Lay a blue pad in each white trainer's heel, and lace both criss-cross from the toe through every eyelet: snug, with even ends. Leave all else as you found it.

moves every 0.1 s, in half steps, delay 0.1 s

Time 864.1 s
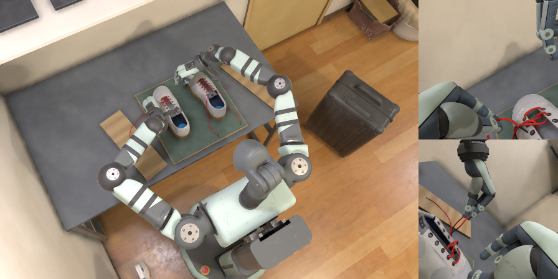C569 R493832434472595488409469473009t512524605i513554606m505536563r492534556e584784406 L470837413518591537563518425000t512462605i514454606m505463556r492465550e443780319

L506504502
L505504504
hold
L501502498
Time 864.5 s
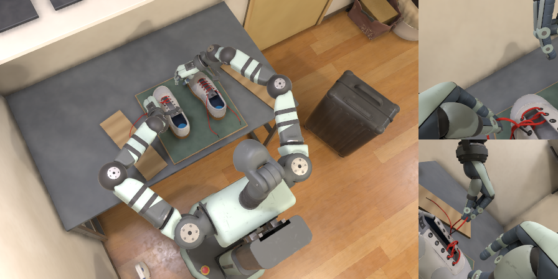C569 R493832434472595488409469473009t512524605i513554606m505536563r492534556e584784406 L471838413518591537563518425000t512462605i514454606m505463556r492465550e444781320

L501502498
L503502497
L504504498
L504506498
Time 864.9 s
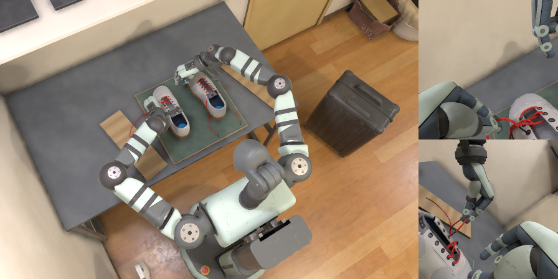C569 R493832434472595488409469473009t512524605i513554606m505536563r492534556e584784406 L471838414518591537563518425000t512462605i514454606m505463556r492465550e444781320

L504506498
L504506498
Le499512502
L503500497
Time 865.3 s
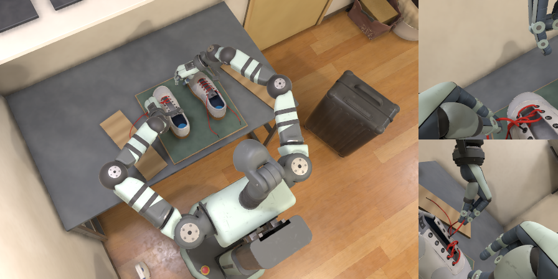C569 R493832434472595488409469473009t512524605i513554606m505536563r492534556e584784406 L472840414519591537563518425000t512462605i514454606m505463556r492465550e444782321

hold
hold
L501498498
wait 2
L498500499500506503500
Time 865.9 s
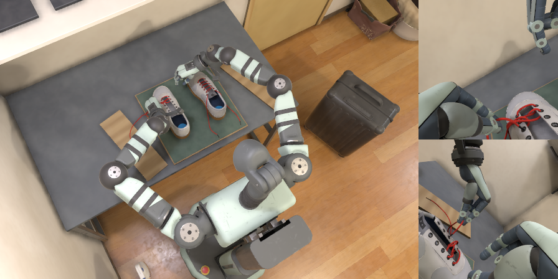C569 R493832434472595488409469473009t512524605i513554606m505536563r492534556e584784406 L472840414518591537563518425000t512462605i514454606m505463556r492465550e444783321

L493504499501512506500
L486508501501520506500
L483512504501526508500
L482512506502532510500
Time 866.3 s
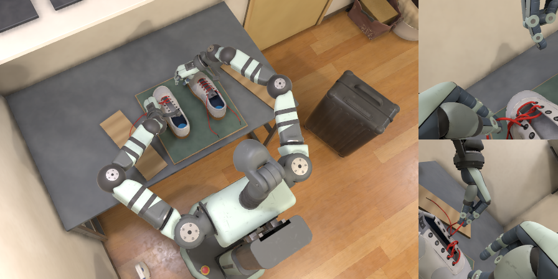C569 R493832434472595488409469473009t512524605i513554606m505536563r492534556e584784406 L471841414519591536556520420000t512462605i514454606m505463556r492465550e442784319

L486514507501534511500
L489514507501536511500
L492514509503538513500
L495512509502534510500
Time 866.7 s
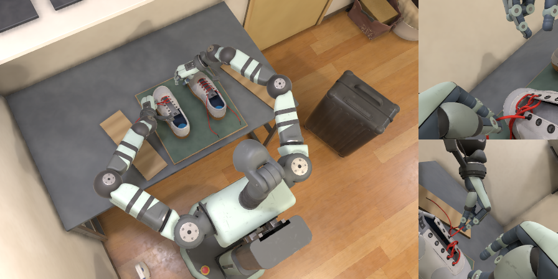C569 R493832434472595488409469473009t512524605i513554606m505536563r492534556e584784406 L467844416520593532530525408000t512462605i514454606m505463556r492465550e439786315

L499510507502528507500
L507508504501516506500
L513506500500506503500e502514507
L517504498501500498500e502512507
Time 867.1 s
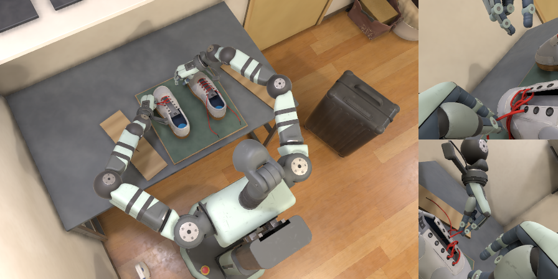C569 R493832434472595488409470473009t512524605i513554606m505536563r492534556e584784406 L468847418520593530513528405000t512462605i514454606m505463556r492465550e439788315

L514504496499494494500e502510507
L509502495498486490500
L506502492496478486500
L505500491494470485500
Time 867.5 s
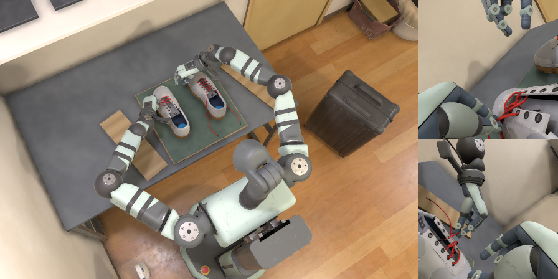C569 R493831434472595488409469473009t512524605i513554606m505536563r492534556e584784406 L470848417523593530521526406000t512462605i514454606m505463556r492465550e439789315

L505498488492468488500
L503498490494474492500
L504498493495482496500
hold
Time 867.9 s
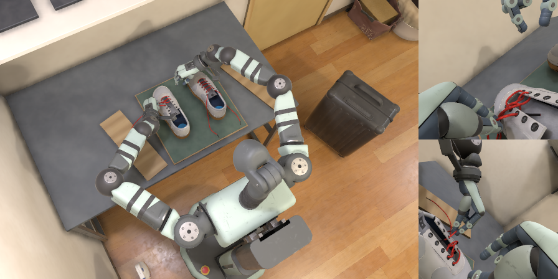C569 R493832434472595488409469473009t512524605i513554606m505536563r492534556e584784406 L470848415524592530541519411000t512462605i514454606m505463556r492465550e440788317

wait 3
Lt501493498i501507498m500501500
Lt500500499i500502499m500500502r500501502
Lt500509500i499496500m500499503r500501505
Lt500513500i499494500m500500505
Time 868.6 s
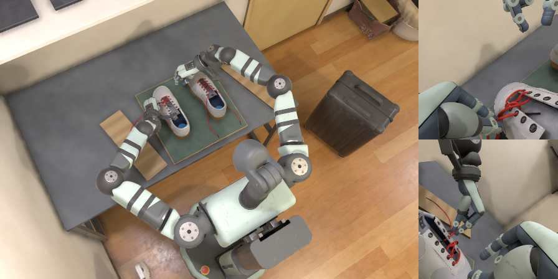C569 R493832434472595488409469473009t512524605i513554606m505536563r492534556e584784406 L471848415524592530543518411000t512462605i514454606m505463557r492465550e441788318

Lt500512499i499493499r500500504
Lt501506499i500496499m500501503r500500502
Li500498500
hold
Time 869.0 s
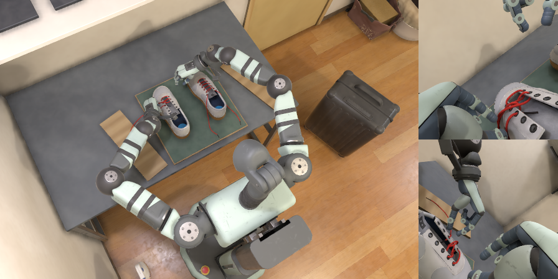C569 R493832434472595488409469473009t512524605i513554606m505536563r492534556e584784406 L471848415524592530543518411006t512474604i513448605m505463562r492466555e441788318

L500494497t500499500
L498486496
L498478496
L499474494499500502500
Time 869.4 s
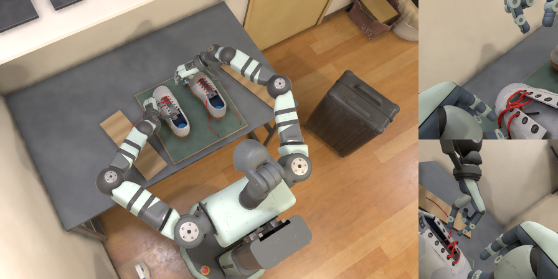C569 R493832434472595488409469473009t512524605i513554606m505536563r492534556e584784406 L470847415524592530543518411006t513474604i513447606m505463562r492466555e440787317

L505476497495498506500
L516480503490496512500
L525486508483494520500
L529488511480492525500
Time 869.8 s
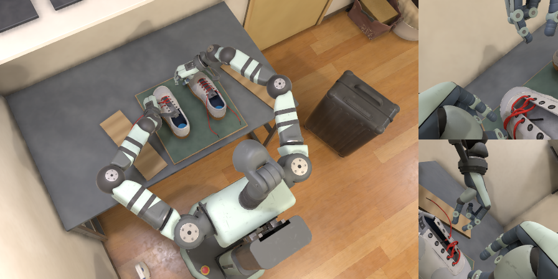C569 R493831434472595488409470473009t512524605i513554606m505536563r492534556e584784406 L471843415520594527543517411005t513473604i513447606m505463562r492466555e443783319

L532490511477490528500
L535492511477490528500
L532492511477490528500
L531494510478492526500e587492561
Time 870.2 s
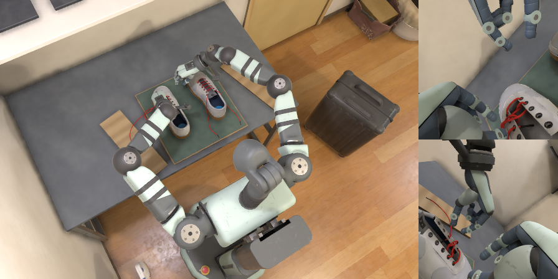C569 R493832434472595488409469473009t512524605i513554606m505536563r492534556e584784406 L477841417501599513546511412005t513473604i513447606m505463562r492466555e457775333

L525498508483494520500e573500547
L517508504489496514500e553502531
L506510499e529504519
Le512500507
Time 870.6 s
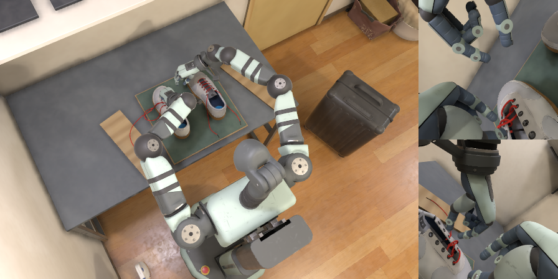C569 R493832434472595488409469473009t512524605i513554606m505536563r492534556e584784406 L481841418486599501549507413005t513473604i513447606m505463562r492466555e472774342

L498500496500500500500
hold
hold
L501500498497500503500t500498500i500503500
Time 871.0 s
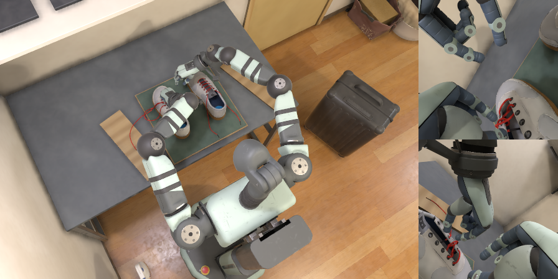C569 R493832434472595488409469473009t512524605i513554606m505536563r492534556e584784406 L482842418484599499550507413005t513473604i513447606m505463562r492466555e473773343

L504502498494502508500t500497499i500505498m500500499r500500499
L507506498490506515500t499500500i500502500m499500500r500501500e538494513
L507508498486510520500t499500500i500502500m500500501r500501500
L508510499484512526500t500496499i500504499m500500499r500500499
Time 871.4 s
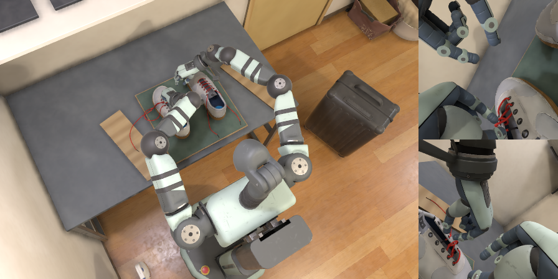C569 R493832434472595488409469473009t512524605i513554606m505536563r492534556e584784406 L482843418479598495548506412001t513471604i513451605m505463562r492466555e477773344

L510512500483510527500t500501500i500499500m501500500r500499500
L507514501484510523500t500500501i500498500
L504514498488508518500t500501501m500500501r500500501
L498514496493504512500
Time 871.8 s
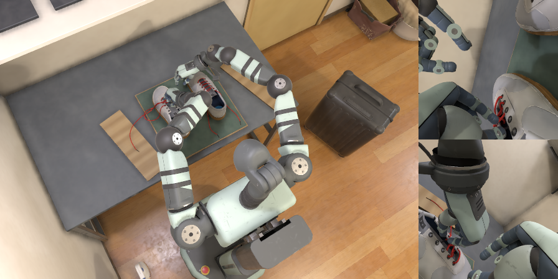C569 R493832434472595488409469473009t512524605i513554606m505536563r492534556e584784406 L484846419462591487540503408001t512471604i513451605m506463562r492466555e488774348

L494516495496502505500
L491512498
L490510500500500500500
L493510499
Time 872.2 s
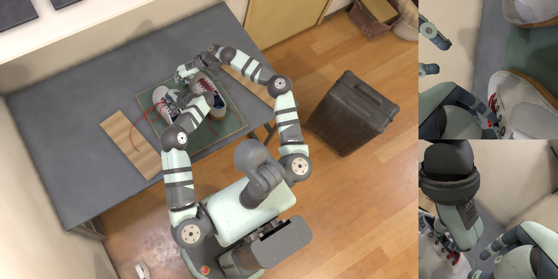C569 R493832434472595488409469473009t512524605i513554606m505536563r492534556e584784406 L483849418456589484537502407002t512471605i513450605m505463563r492466556e490776350

L495512496
L494510495
L495510493
L497506495
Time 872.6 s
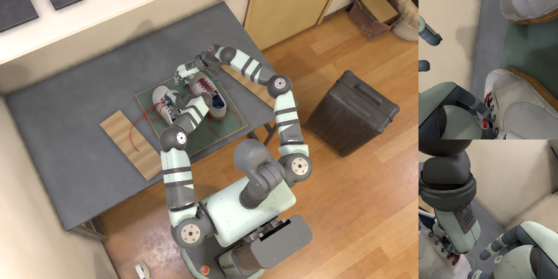C569 R493832434472595488409469473009t512524605i513554606m505536563r492534556e584784406 L481851419456589484538502407002t512471604i513450605m505463563r492466556e490778350

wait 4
L498498496
hold
hold
hold
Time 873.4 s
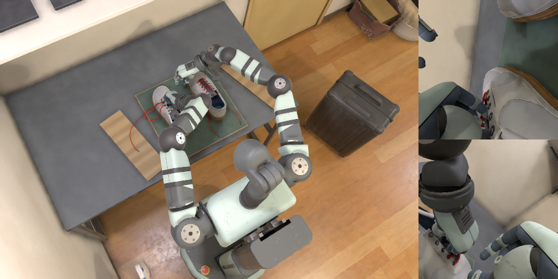C569 R493832434472595488409469473009t512524605i513554606m505536563r492534556e584784406 L481852418456589484538502407002t512471604i513450605m505463563r492466556e489778350

L498500496t500496500i500502500
Lt500495500i500504500
Lt500495500
Lt500495500i500504500
Lt500495500i500504500
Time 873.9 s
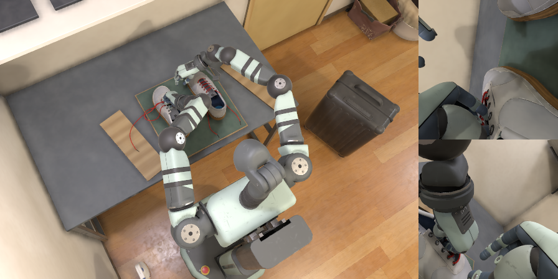C569 R493832434472595488409469473009t512524605i513554606m505536563r492534556e584784406 L481852418456589484538502407000t512467605i514453605m505463563r492466556e489778350

Lt501495500i501504500
Lt501494499i501505499
Li501506498
Li500503499
Lt501494498i501507498m500500499r500500499
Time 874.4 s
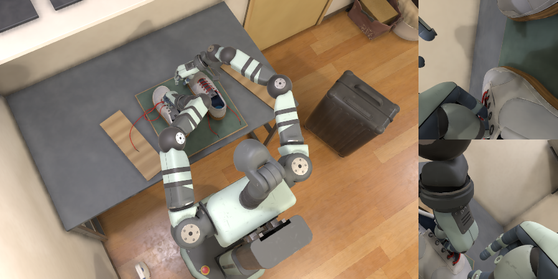C569 R493832434472595488409469473009t512524605i513554606m505536563r492534556e584784406 L481852418456589484538502407000t512464605i514456606m505463563r492466556e489778350

L500498497501502498500i501506498m500500497r500500498
L500496497504502493500r500500497
L500492497507504485500i501506498m500500497
L503490497509506479500t501492498m500500497r500500498
